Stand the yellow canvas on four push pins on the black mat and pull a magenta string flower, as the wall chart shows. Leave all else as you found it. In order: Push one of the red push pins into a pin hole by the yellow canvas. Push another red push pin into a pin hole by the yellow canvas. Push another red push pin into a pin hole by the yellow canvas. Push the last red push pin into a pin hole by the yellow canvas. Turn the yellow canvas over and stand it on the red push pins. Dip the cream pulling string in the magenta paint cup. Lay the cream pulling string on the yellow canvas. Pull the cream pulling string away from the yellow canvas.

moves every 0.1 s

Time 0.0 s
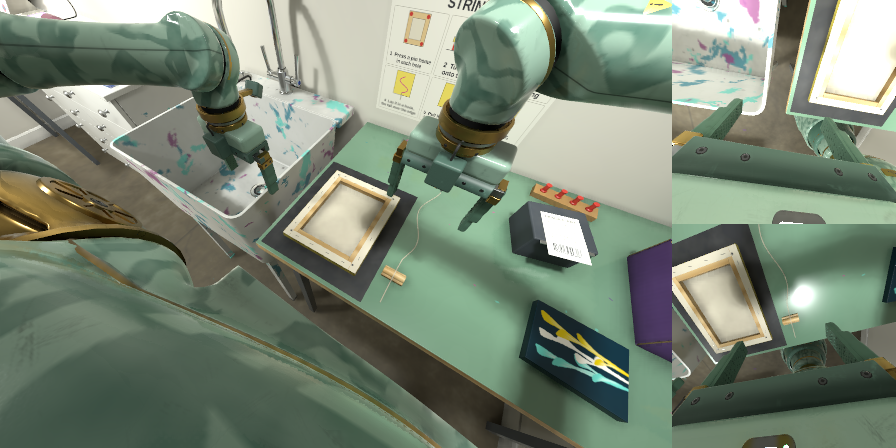C557 R535573305500600499583499444110e590512259 L454586335499600501583501444110e386524310 E535557

hold
R500496499 L500497499e501489499
R499489499e496483496 L499489499e503467496
R499480499e493472493 L499481499e507446494
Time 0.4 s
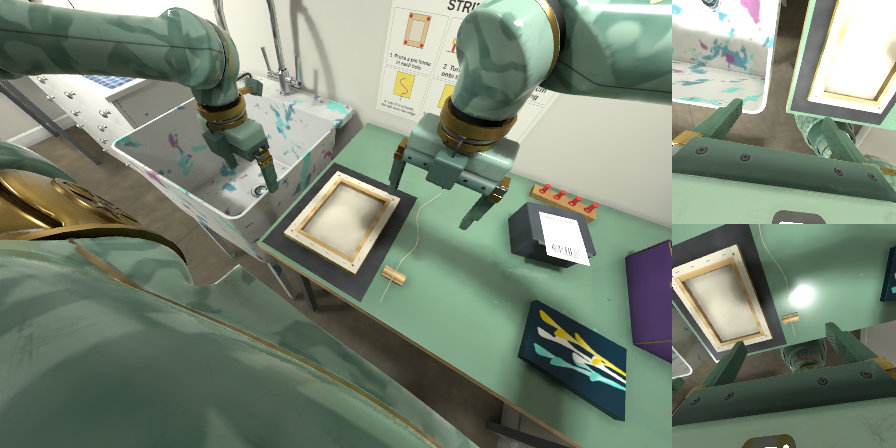C557 R535573305500600499583499444110e590510259 L454585335499600501583501444110e387519310 E535557

R499474498501500500500e492469492 L499474499e511436492
R500477499e494473493 L500477499501500499500e511445493
R501481500e494477495 L501480500e510455495
R500482500e494478496 L500481501e511458497
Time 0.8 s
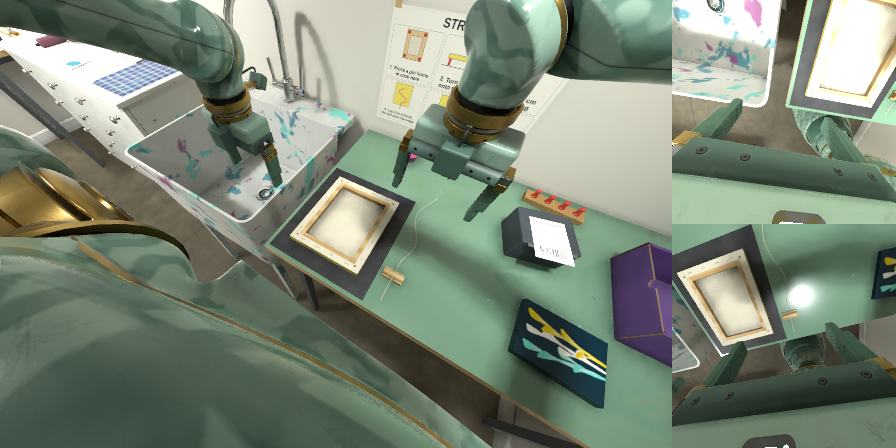C557 R537571309500600500583500444110e589508259 L456584338500600501583501444110e394505311 E535557

R500480500e494476496 L500480500e514456497
R500484500e494478496 L500483499500500500500e515458499
R501492500500500500500e496486498 L500491500e514469501
Le509484500
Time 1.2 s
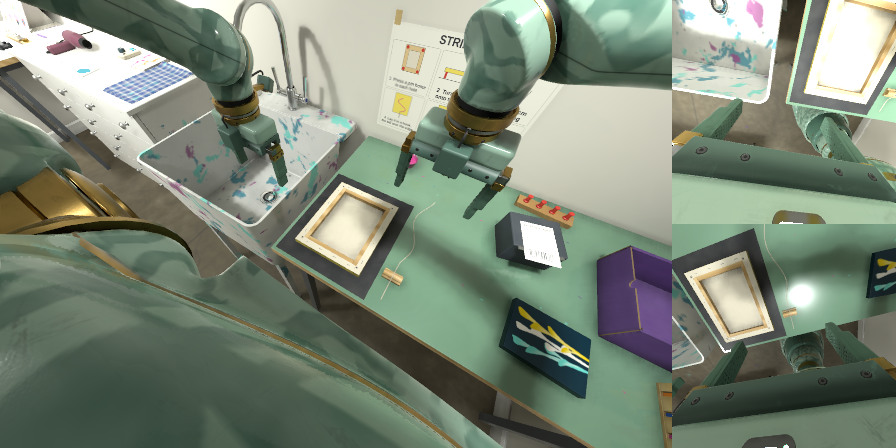C557 R539574311500600499583500444110e589507260 L458587341499600501583501444110e402496313 E535557

hold
hold
R499498499500500500500 L500498499500500500500
R500499499500500500460
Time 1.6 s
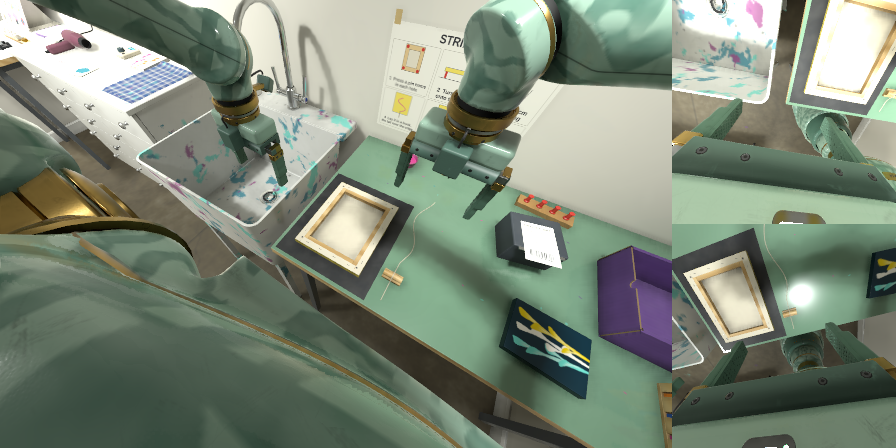C557 R539574311500600499583500444110e589507260 L458586341499600501583501444110e402494313 E535557

R500499499500500500460
R500499500500500500460
R500499500500500500460
R500500499500500500460
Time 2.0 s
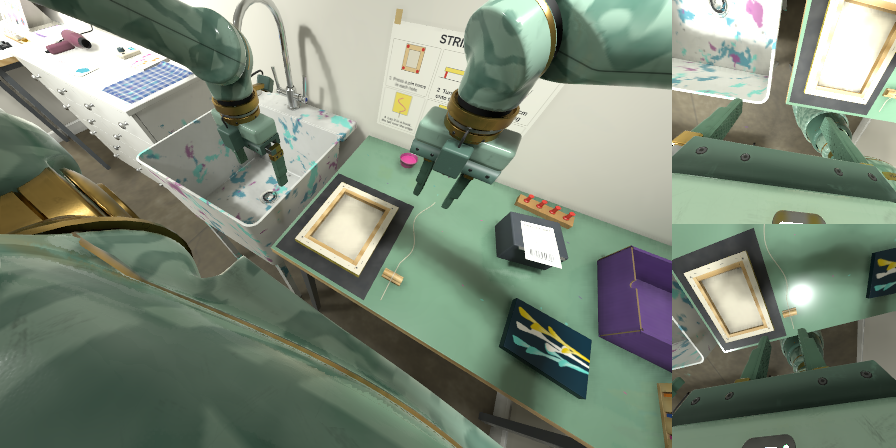C557 R539574311500600499583499444038e588506260 L458586341499600501583501444110e403494313 E535557

R500500499500500500486
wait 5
R500499499
hold
hold
hold
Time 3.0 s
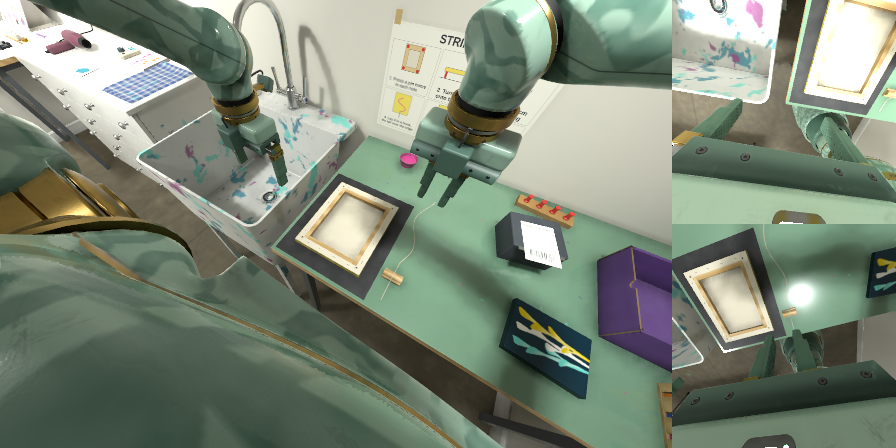C557 R539574311500600499583499444024e589506260 L458586341499600501583501444110e402494313 E535557

B500499503
B499498510
B499495520
R499499499 B499493530
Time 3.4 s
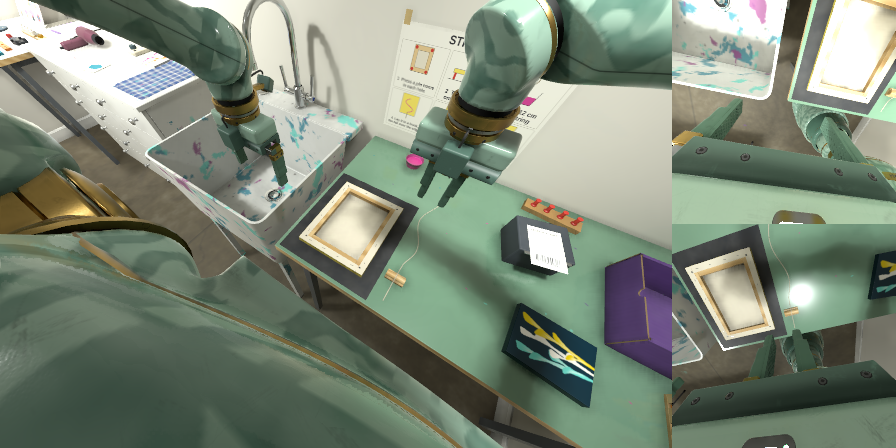C557 R539574311500600499583499444024e589506259 L458586341499600501583501444110e403494314 E535557

B498491539
B497489547
B497486555
B497485562
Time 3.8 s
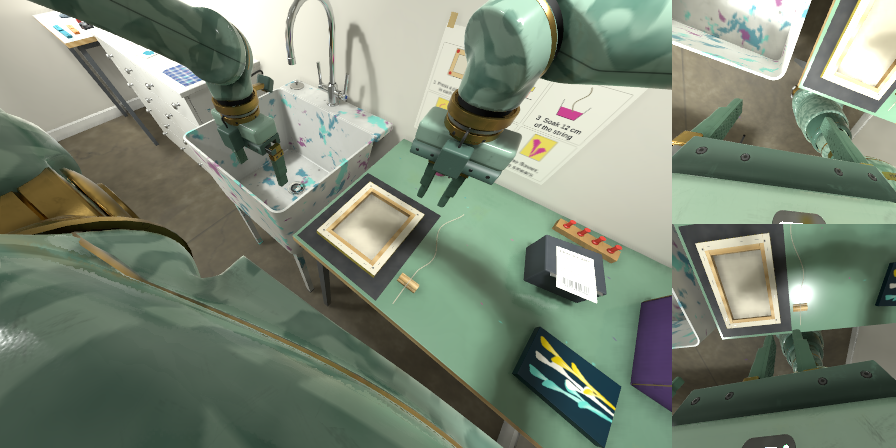C557 R539574311500600499583499444024e589506258 L458586341499600501583501444110e404494315 E535557

B497484568
B497482574
B497481578
B497480580
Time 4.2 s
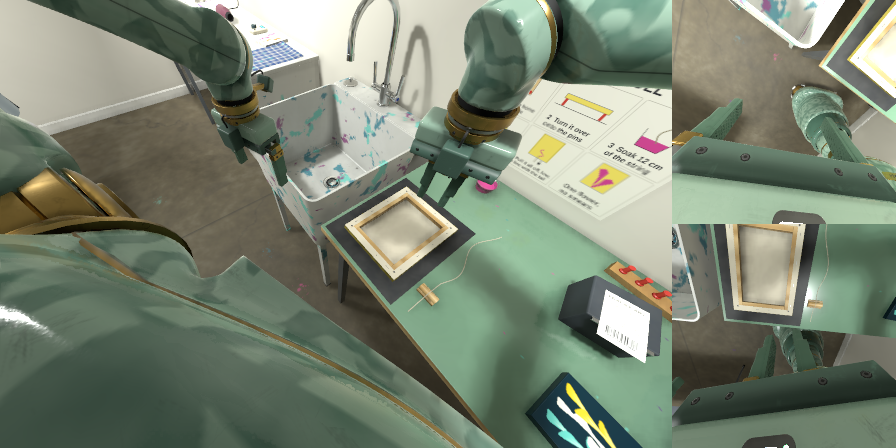C557 R539574311500600499583499444024e589506258 L458586341499600501583501444110e405494316 E535557

B496480581
B496480582
B497481581
B497481580
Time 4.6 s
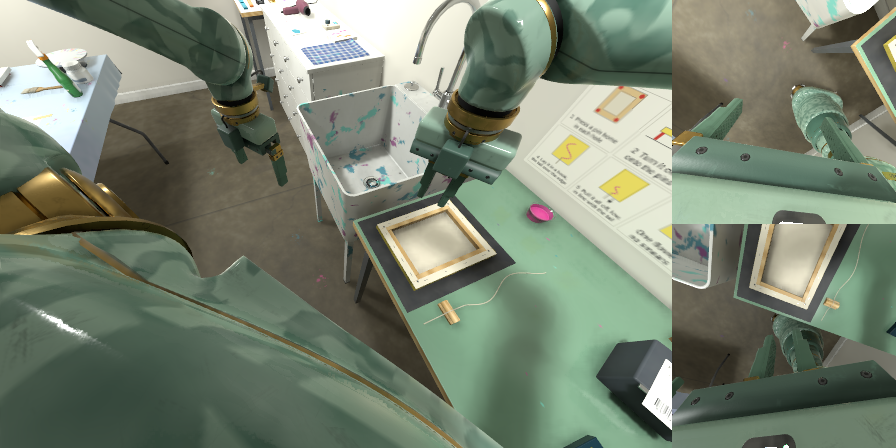C557 R539573311500600499583499444024e589506258 L458586341499600501583501444110e405494316 E535557

B497481577
B497482572
B497484566
B497486560
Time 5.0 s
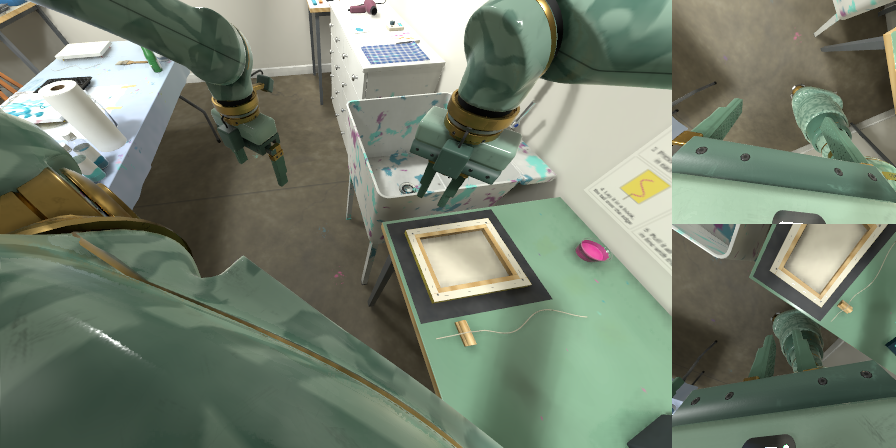C557 R539574311500600499583499444024e589506258 L458586341499600501583501444110e404494315 E535557

B497488553
B498489545
B498491536
B498494527
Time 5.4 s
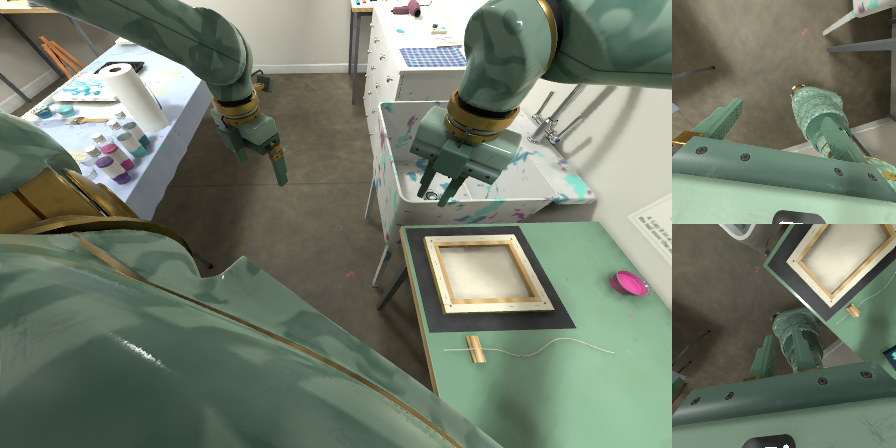C557 R539574311500600499583499444024e589506259 L458586341499600501583501444110e403494314 E535557

B499496517
B500498508
hold
hold
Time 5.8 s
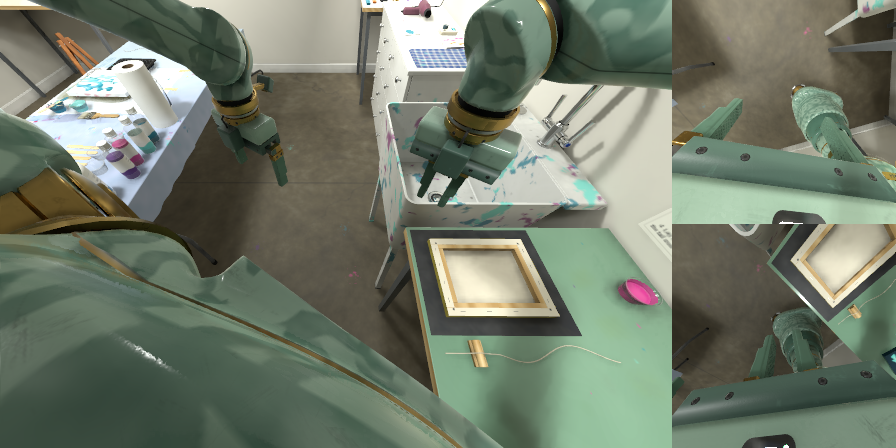C557 R539574311500600499583499444024e588506260 L458586341499600501583501444110e402494312 E535557

hold
hold
R499500499
R496501498500501503500
R488501496499502508500
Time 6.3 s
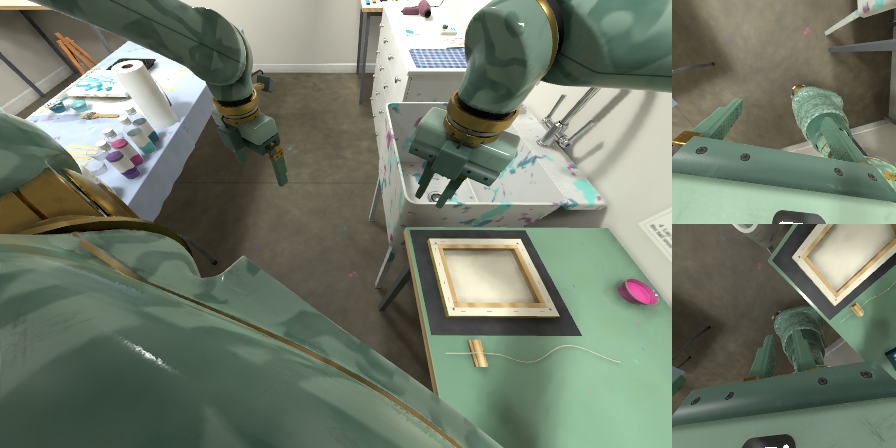C557 R537574310497600499582502443024e589507260 L458586341499600501583501444110e403494313 E535557

R479501494498503514500e508512500
R470499492497505521500e513517498
R463495490495507527500e518526497
R459488489494510533500e521533495
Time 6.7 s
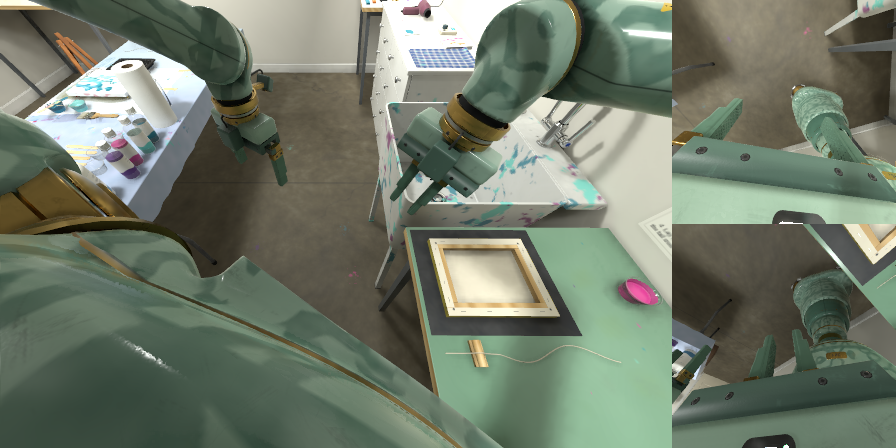C557 R526573307470595495575520437024e594514259 L458586341499600501583501444110e402494312 E535557

R458478489492513538500e523538492
R461465491489516542500e524544488
R470453496485519546500e525551483
R484443502482522549500e524555478
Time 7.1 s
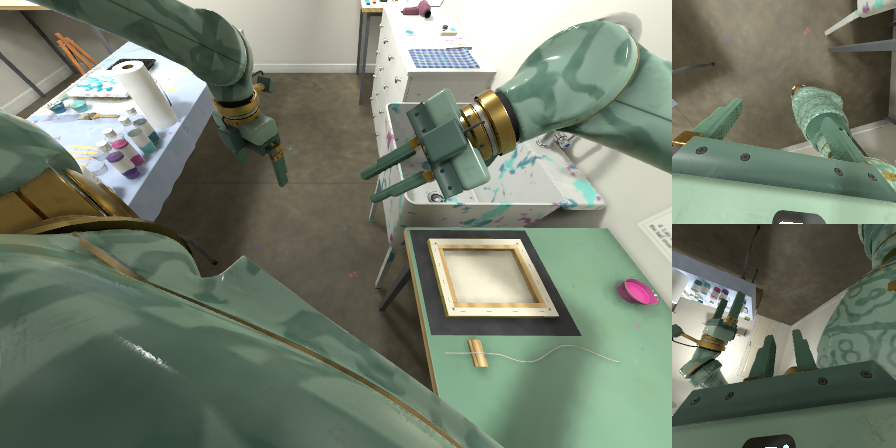C557 R509557304416554496531543415024e604532255 L458587341499600501583501444110e403494313 E535557

R504437508479525551500e523558471
R526434515475527552500e520558465
R549439520471527553500e516557459
R571451523469527553500e512555453
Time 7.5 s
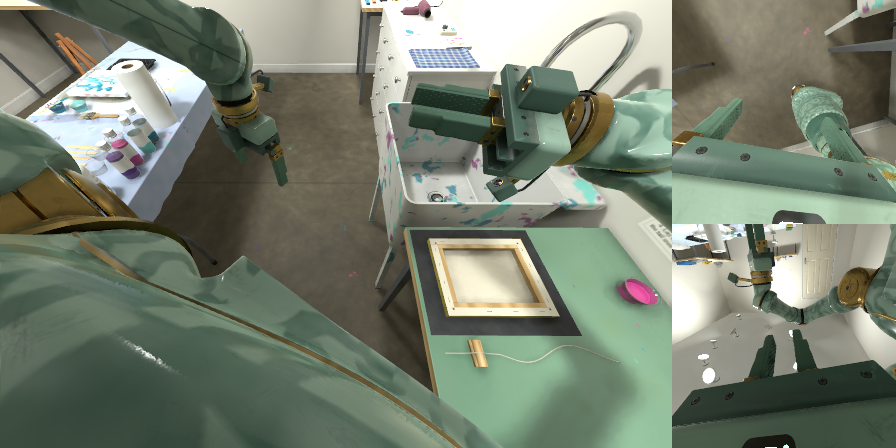C557 R519533310402495521478513403024e613555241 L458586341499600501583501444110e402494313 E535557

R589467523467526553500e509551448
R600485519467524552500
R605503512467523550500
R604520504467522547500
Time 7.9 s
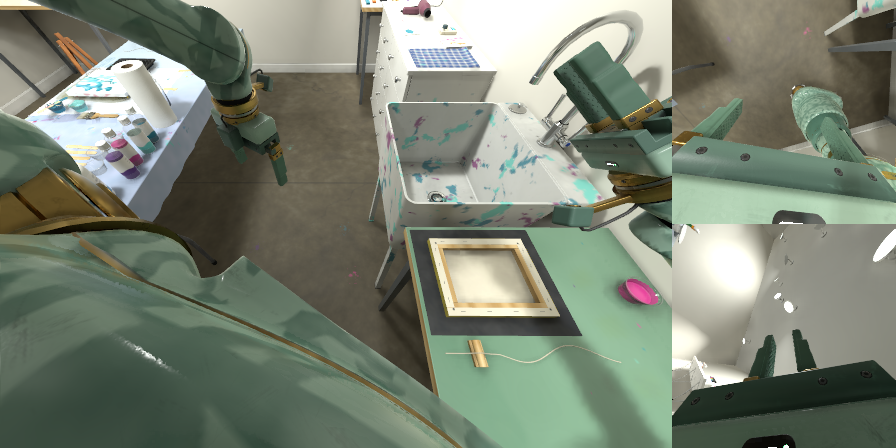C557 R565526319445456571464435433024e616573218 L458586341499600501583501444110e402494312 E535557

R597533495469519544500
R588542488471518542500
R575548481472517538500
R561549476474515534500e494502453
